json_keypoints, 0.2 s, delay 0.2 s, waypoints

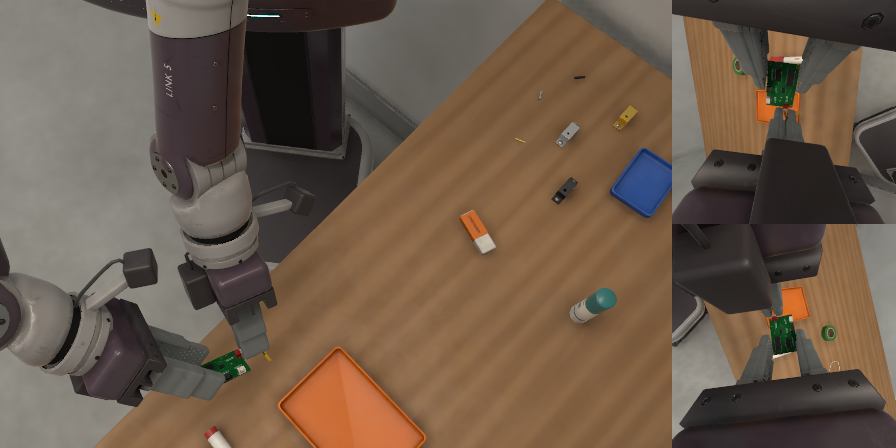R 537 70 1045, 4 64 -77, 61 60 52, 34. L 497 113 1026, 54 19 -82, -63 -56 -54, 5. Camera 595 224 1695, -33 -6 -94, -14 99 -1
{"right": {"points": [533.1, -6.2, 1137.4, 521.0, 54.1, 1031.0, 553.7, 86.4, 1059.2]}, "left": {"points": [433.0, 90.4, 1124.5, 489.5, 105.9, 1019.0, 505.1, 119.9, 1032.4]}}

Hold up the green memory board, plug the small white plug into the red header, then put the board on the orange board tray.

{"right": {"points": [532.0, -1.8, 1135.1, 520.2, 62.5, 1032.1, 547.1, 88.7, 1054.7]}, "left": {"points": [436.3, 87.4, 1127.4, 495.6, 101.8, 1023.5, 508.2, 113.1, 1034.3]}}
